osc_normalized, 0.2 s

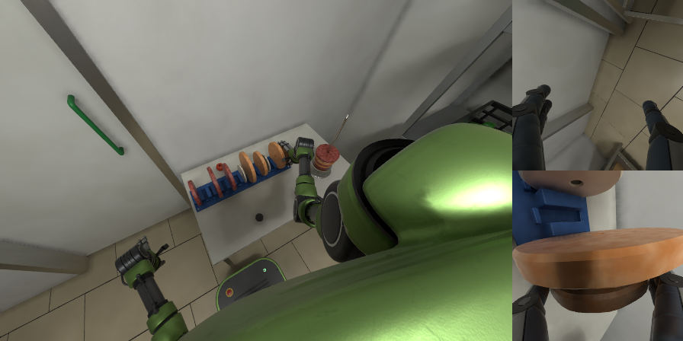R 611 -514 103, 77 1 -64, 64 0 77, 126, tips 0 -75 145, 12 74 146, -12 75 146. L 448 326 43, 60 18 -78, -75 -21 -63, 126, tips 0 75 145, 12 -74 147, -12 -74 147. Base. Head -29 56. Camera 96 -36 921, 49 -27 -83, -48 -88 0

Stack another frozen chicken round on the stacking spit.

[-0.014, -0.004, 0.071, 0.000, 0.000, 0.000, -0.87, 0.000, 0.000, 0.000, 0.000, 0.000, 0.000, 0.000, 0.000, 0.000, 0.000, 0.000, 0.000, 0.000, 0.000, 0.000, -1.00, 0.000, 0.000, 0.000, 0.000, 0.000, 0.000, 0.000, 0.000, 0.000, 0.000, 0.000, 0.000, 0.000, 0.000]
